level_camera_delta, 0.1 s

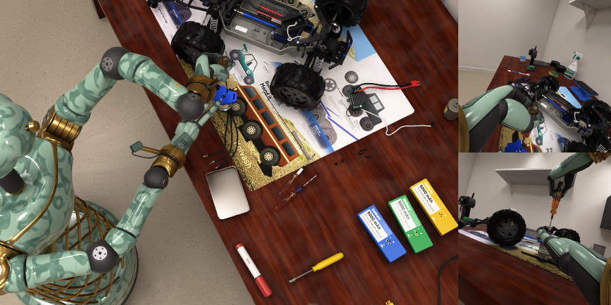R -128 1668 731, 1 69 73, 76 -48 44, 25, tips 46 87 63, 22 120 81, 4 129 85. L -25 1482 787, 73 56 40, 57 -15 -81, 0, tips 14 -35 103, 15 -42 104, 6 -38 51. Camera 2443, -2 93 36, 100 2 0

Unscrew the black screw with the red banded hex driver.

R501501500500500501498t500500500i500500500m498496505 L501501500500501499500t504472484i504521487m500501501
